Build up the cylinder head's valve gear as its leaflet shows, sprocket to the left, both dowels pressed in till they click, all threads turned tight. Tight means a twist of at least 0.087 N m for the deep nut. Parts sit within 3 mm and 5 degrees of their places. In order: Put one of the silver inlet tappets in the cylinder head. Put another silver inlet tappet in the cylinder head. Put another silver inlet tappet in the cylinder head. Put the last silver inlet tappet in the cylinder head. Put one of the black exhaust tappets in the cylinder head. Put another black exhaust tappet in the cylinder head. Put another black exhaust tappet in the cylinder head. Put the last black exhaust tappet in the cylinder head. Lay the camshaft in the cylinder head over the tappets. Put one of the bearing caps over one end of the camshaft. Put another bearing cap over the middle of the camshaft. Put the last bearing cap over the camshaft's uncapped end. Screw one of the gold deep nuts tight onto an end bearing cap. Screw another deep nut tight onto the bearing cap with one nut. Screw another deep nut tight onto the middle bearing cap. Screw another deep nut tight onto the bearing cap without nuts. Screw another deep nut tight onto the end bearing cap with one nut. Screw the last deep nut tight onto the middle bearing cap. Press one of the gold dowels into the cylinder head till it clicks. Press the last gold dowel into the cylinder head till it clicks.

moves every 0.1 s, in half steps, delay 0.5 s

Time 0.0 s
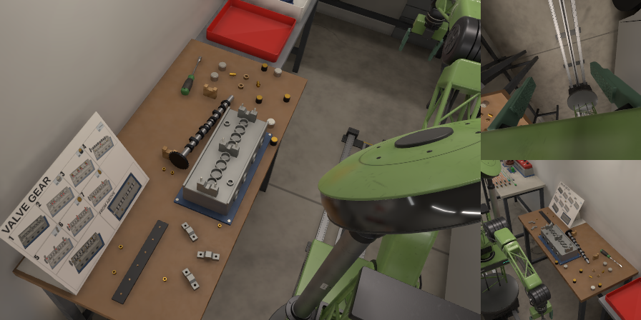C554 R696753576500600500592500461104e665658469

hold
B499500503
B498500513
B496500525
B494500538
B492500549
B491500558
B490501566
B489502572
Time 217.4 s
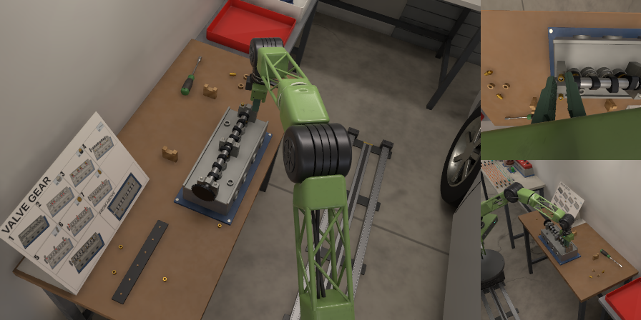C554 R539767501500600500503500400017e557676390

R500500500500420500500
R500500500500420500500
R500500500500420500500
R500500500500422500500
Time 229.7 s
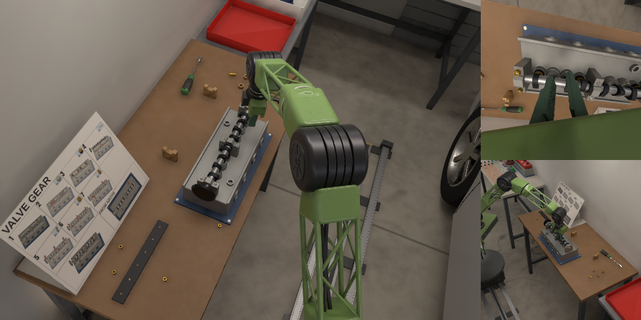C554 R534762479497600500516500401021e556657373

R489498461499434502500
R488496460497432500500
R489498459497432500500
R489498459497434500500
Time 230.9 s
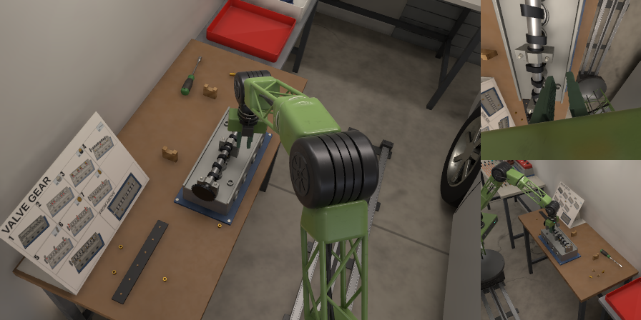C554 R527761453501600493599500511021e552645357

R489498461498434499500
R491498463498434499500
R491498463498434499500
R489496461498434499500
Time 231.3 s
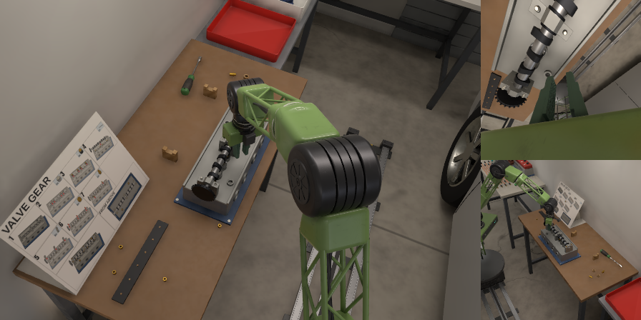C554 R525760444505600494581500558021e550641351

R488498463498434499500
R491498463500434497500
R491498463500432497500
R488498463500432497500
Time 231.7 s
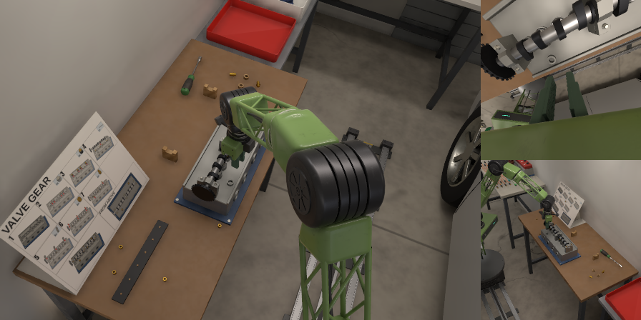C554 R523760436508600496543500590021e549636344

R488496463500434500500
R488498463500434500500
R488498463501434498500
R488498463501434498500
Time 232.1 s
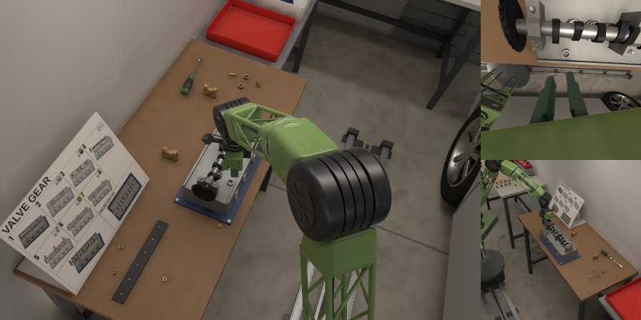C554 R521760427511599501493500600021e548632337

R488498463501434498500
R485502463501432498500
R485510461501432498500
R488534463500436500500
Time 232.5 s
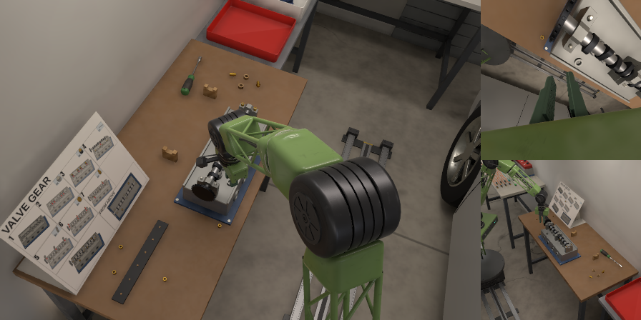C554 R518759419510599507446500584021e548628329

R489562469500444500500
R488588476500454500500
R492596478500464500500
R495594486500476500500
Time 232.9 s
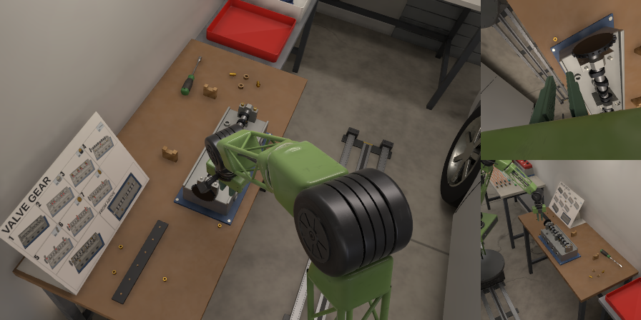C554 R515760411506599512412500547021e548625322

R498586493502486501500
R500568497
R500548497
R500528500500500500500
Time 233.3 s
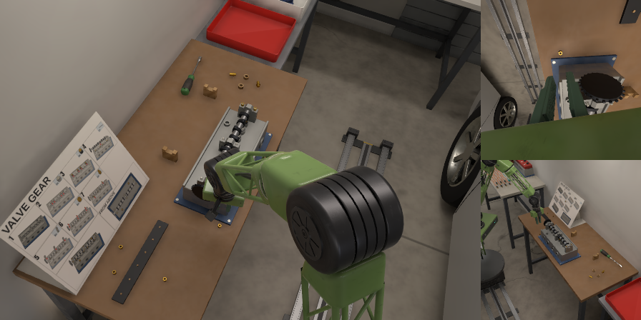C554 R513777405502599513401500512021e545628327

R500512500
R500504500
hold
hold
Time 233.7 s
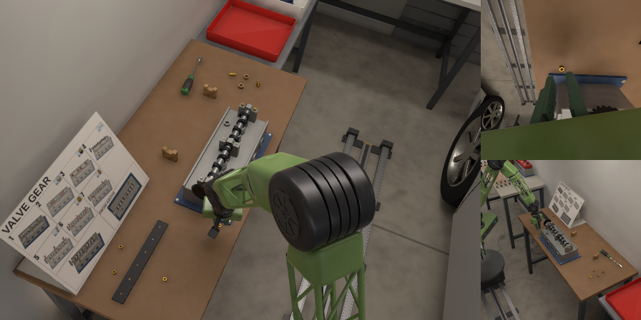C554 R513792404501599514400500506021e540634337

hold
hold
hold
hold
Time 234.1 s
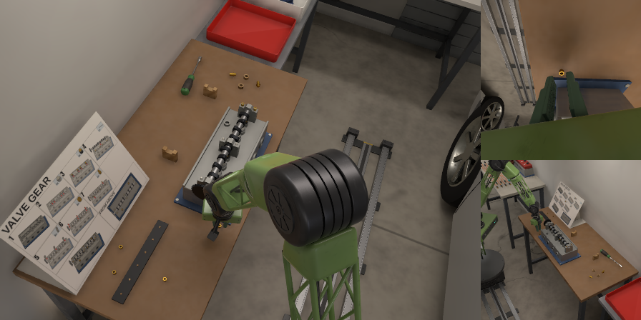C554 R513794404501599514400500506021e540635338

R502512501
R500524503500502500500
R499532504500504500500
R499532504500504500500
R501532506
R501528506500502500480
hold
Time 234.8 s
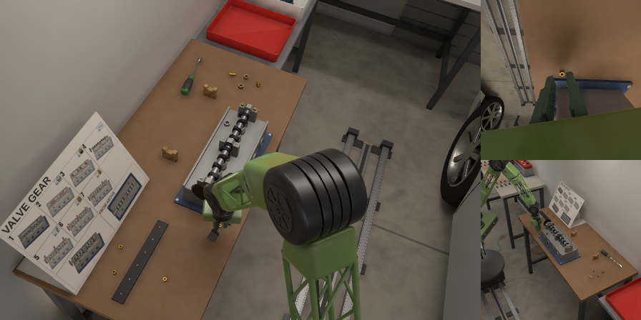C554 R513797405501599514400500506021e539636340

hold
hold
hold
hold
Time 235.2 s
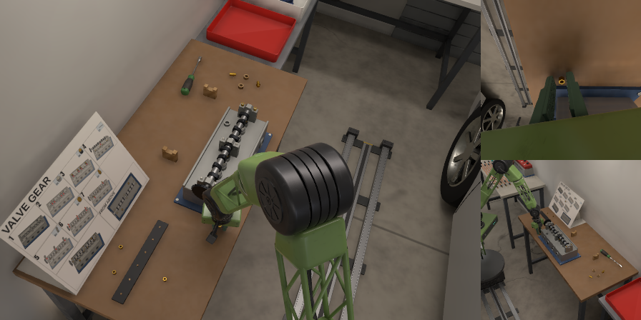C554 R513803406501599514400500509020e537640345

hold
R500498500
R500492500
R500478500
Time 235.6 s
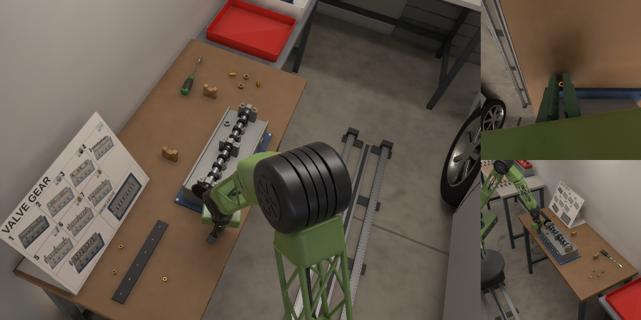C554 R513804406501599514400500509009e536640345

R500462500
R500442500
R500424500500502500500
R500406503500506500500
R501396506500512500500
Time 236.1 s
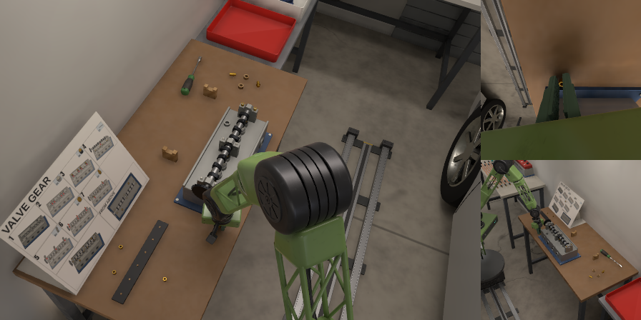C554 R513801406501599514400500509009e537639344

R504394511498526499500
R505396516498540499500
R507410523500552500500
R509430525500560500500
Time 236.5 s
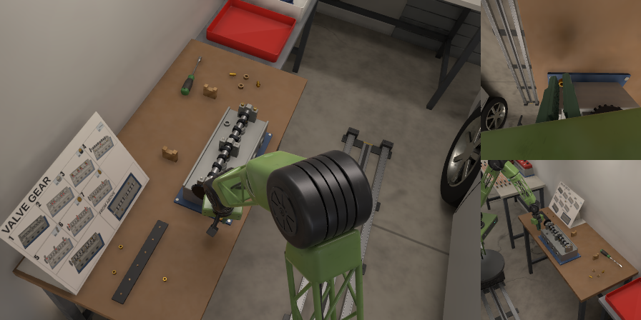C554 R513785406501599514401500511009e542631333

R509460527500564500500
R509484527500568500500
R509498530500570500500
R509502527500568500500
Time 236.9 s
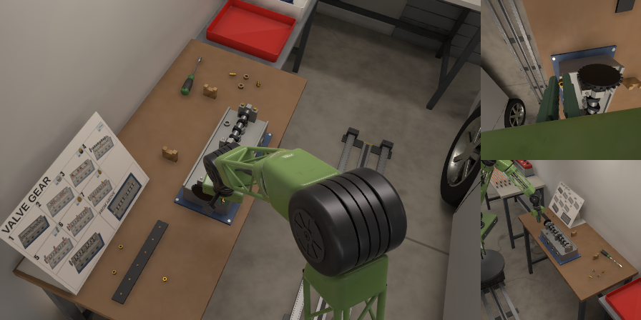C554 R514763409505599513407500538009e548625322

R509504527498568499500
R508502529500568497500
R506502528501568498500
R506504525500568500500
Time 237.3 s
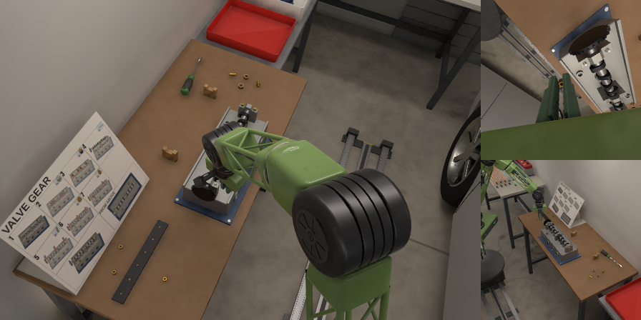C554 R516757415510599509438500578009e548626325

R508504526500568500500
R508504526500568500500
R506502525500566500500
R505502526500566500500
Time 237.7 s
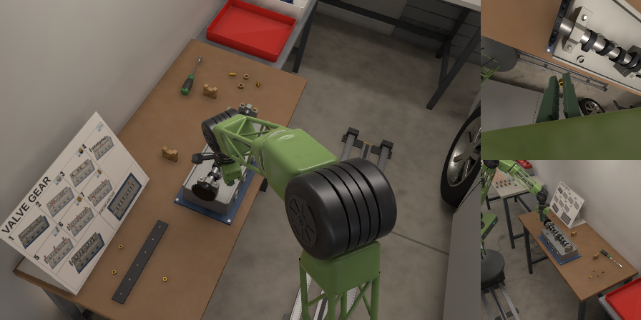C554 R518758421514599502484500599009e546630332

R505504526500568500500
R505504526502568501500
R505502526502568501500
R503502528500568500500
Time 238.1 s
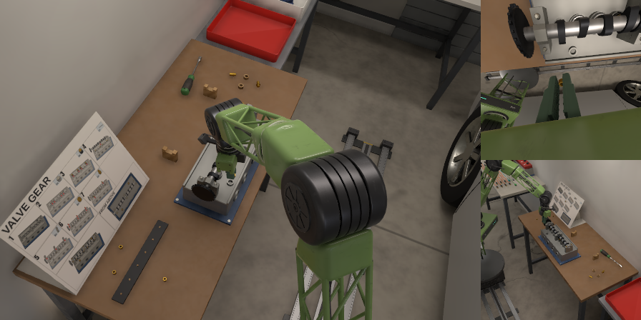C554 R519759427513599495535500594009e546634339

R503504528500568500500
R503504528500568500500
R503500528500568500500
R502504530500566500500
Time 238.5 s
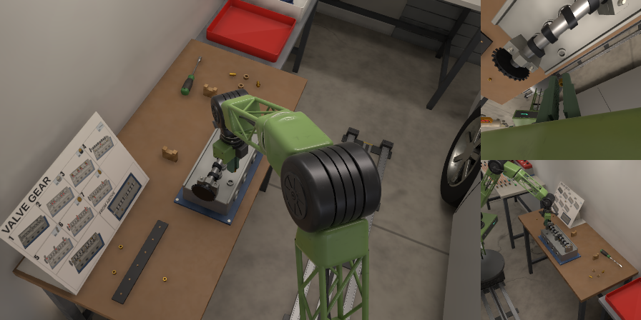C554 R520759432509599490577500564009e547637345

R505504529500566500500
R505502529502568501500
R504504531502568501500
R502502530500568500500
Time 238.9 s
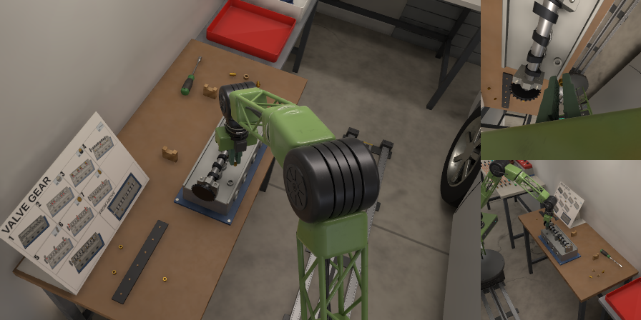C554 R521760439503599486598500518009e549641351

R504502531500568500500
R504504531500568500500
R504502531502568501500
R503502532502568501500
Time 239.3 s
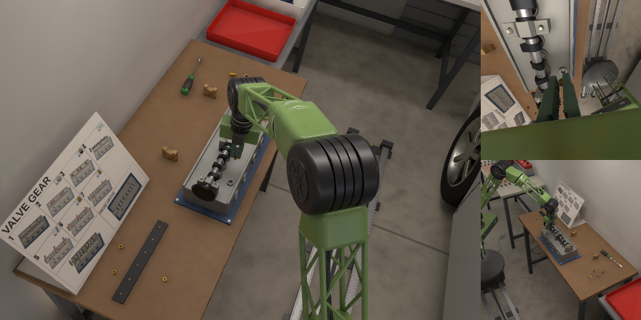C554 R522760445496599487594500467009e551643355

R505500532500566500500
R505504532500566500500
R505504529500562500500
R505504526500556500500
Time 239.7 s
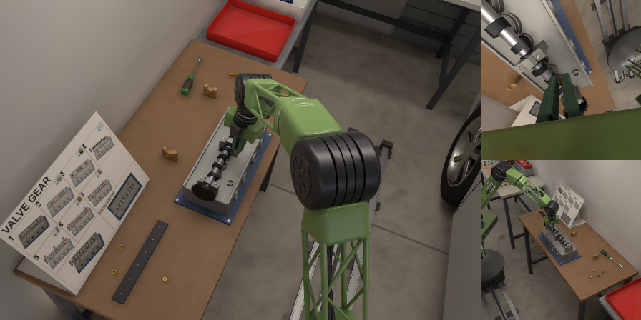C554 R523761452490599491566500425009e553645358

R504506521502542501500
R502508514502530501500
R502506507501516498500
R500508503
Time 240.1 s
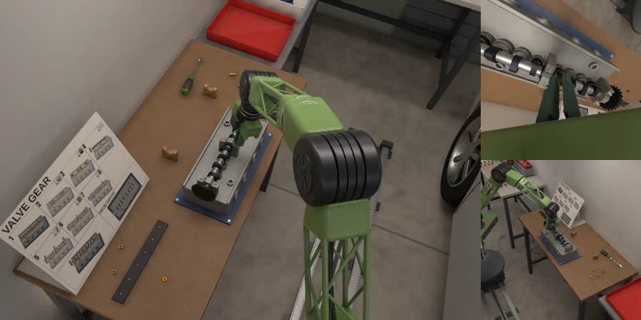C554 R524761459486599496522500403009e555646360

R500504500500502500500
hold
R500500500500500500500
hold
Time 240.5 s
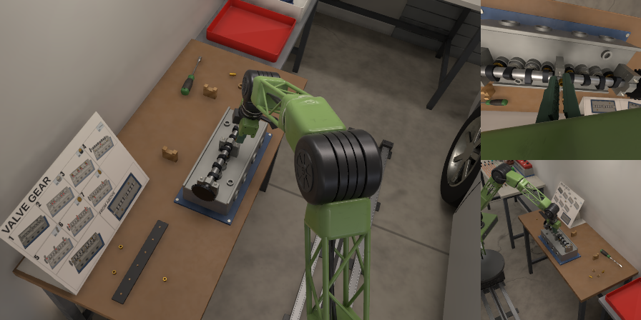C554 R524763462486599500498500400009e555647361

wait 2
R500508500
R500516500
R499518502
R500512500
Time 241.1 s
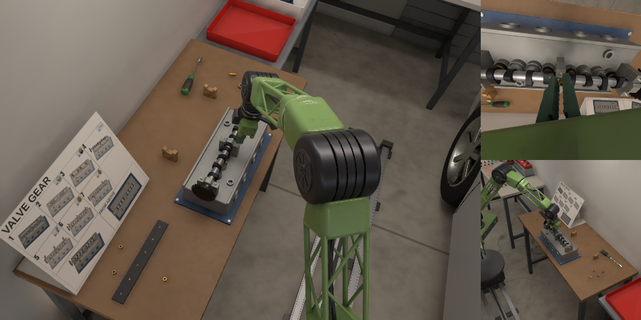C554 R524763462486599501498500400009e555647362

R500508500
R500506500
R500504500
hold
hold
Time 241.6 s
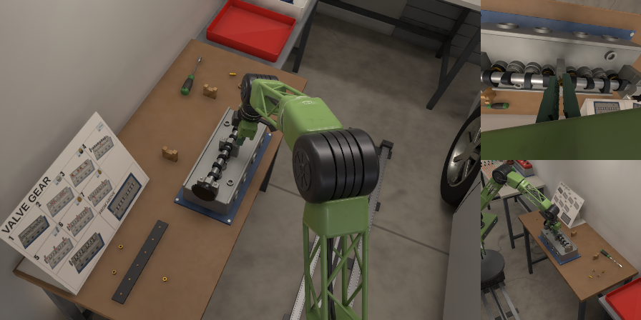C554 R524766462486599500498500400009e555648363

R500500500500500500510
R500498500500500500509
hold
hold
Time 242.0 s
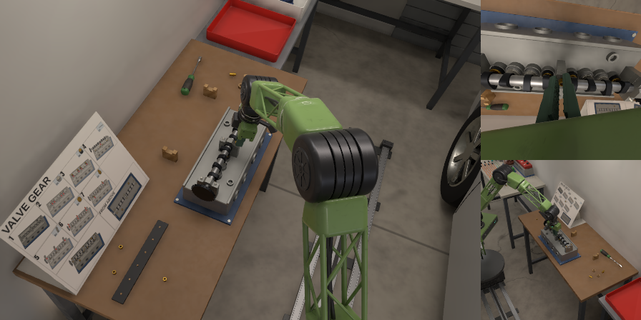C554 R524767462486599501498500400009e555649363

hold
hold
hold
R500498500
R500494500
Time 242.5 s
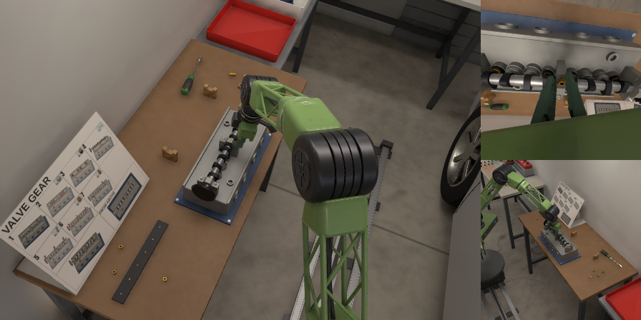C554 R524767462486599501498500400018e555649363

R500490500500494500500
R498490499500484500500
R498494499500470500500
R500498497500458497500
R501500498500446497500
R500500500501438498500
R501500498501434498500
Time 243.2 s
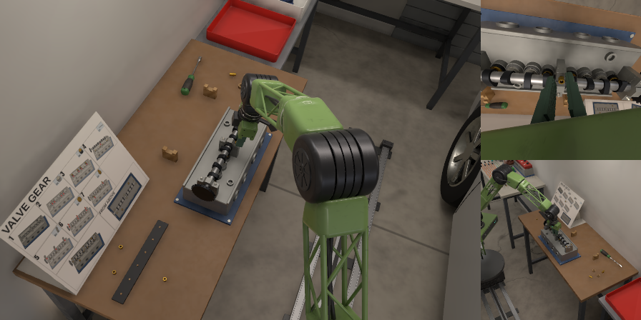C554 R524765462486599500503500400018e555648363

R500500497501432498500
R501500498501432498500
R501502498501432498500
R501502498501432498500
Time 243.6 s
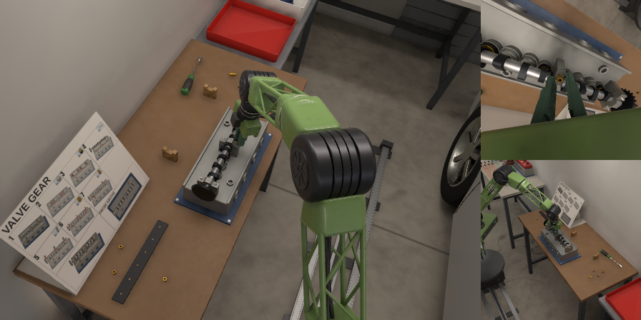C554 R524765462489599495541500409018e554650364

R502500501501432498500
R502498501501432498500
R500500500503432500500
R500500500503432500500
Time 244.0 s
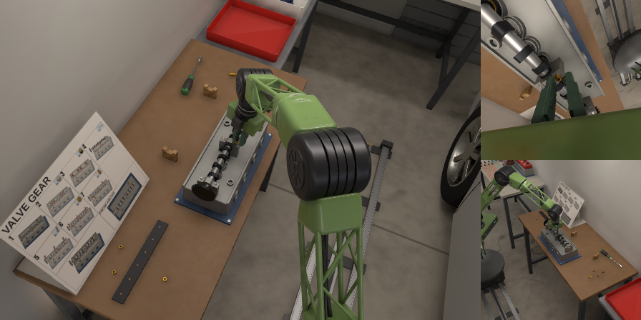C554 R524765461493599492581500441018e552651366

R502500501503432500500
R500500500503432500500
R500500500503432500500
R499498502502434501500
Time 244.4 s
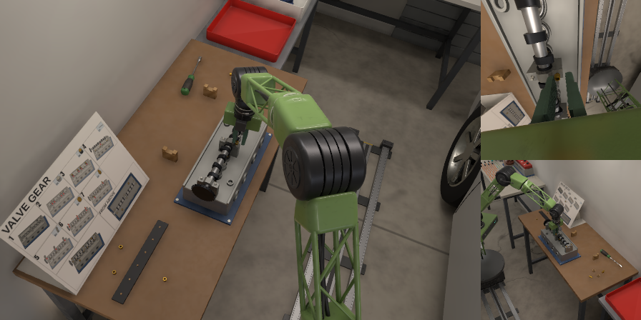C554 R525765461499600491599500488018e551652366

R500500503502434501500
R502500501502432501500
R499500502502432501500
R499500502502432501500
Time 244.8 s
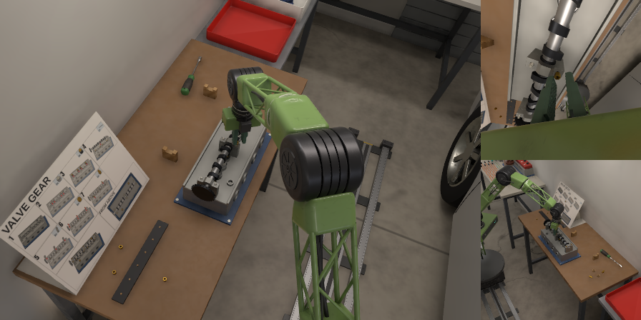C554 R525765462503600493592500539018e549651365

R499500502502432501500
R499500502502432501500
R499500502500432503500
R497500500500432503500
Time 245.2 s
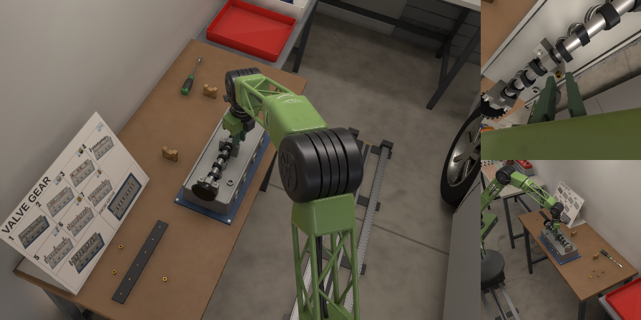C554 R525765462504600496561500579018e549651364

R499500502500432503500
R497500500500432503500
R498500499499432502500
R498498499499432502500
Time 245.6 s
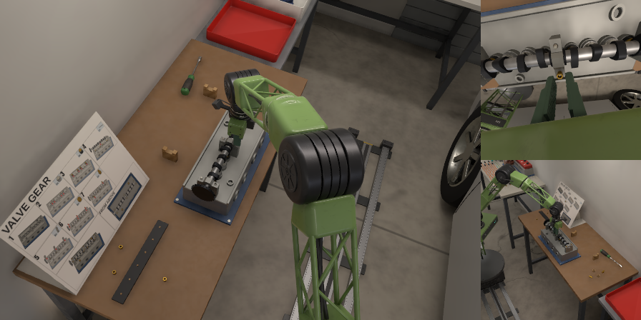C554 R524765462504600499514500599018e549650363

R497500500499434502500
R500500500499438502500
R497500500499444502500
R500500500499454502500
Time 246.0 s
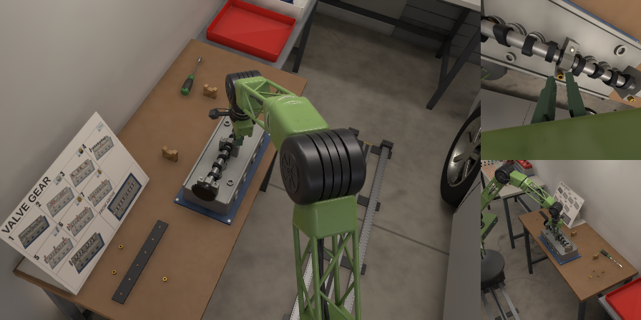C554 R524765462502600501463500593018e549649363

R500500500499466502500
R500500500500482500500
R498500499500492500500
R498500499
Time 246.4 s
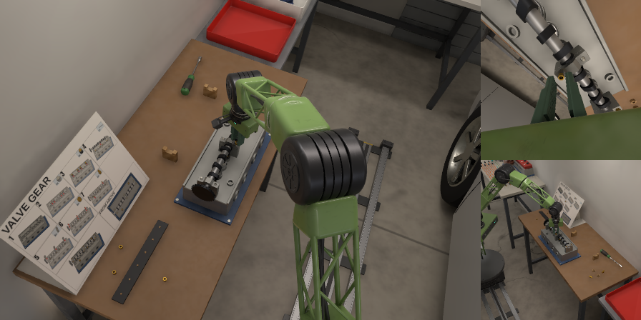C554 R523765462501600500425500566018e550649363

hold
R500500500500500500500
R500500500
hold
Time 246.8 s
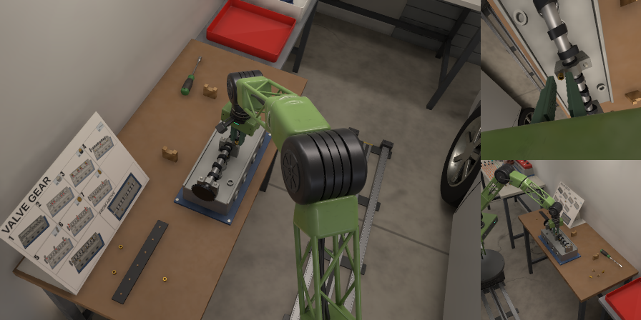C554 R523765462500600500415500552018e550649363

hold
hold
R500504500500498500500
R502510501500496500500
R502512501500496500500
R500512500500498500482
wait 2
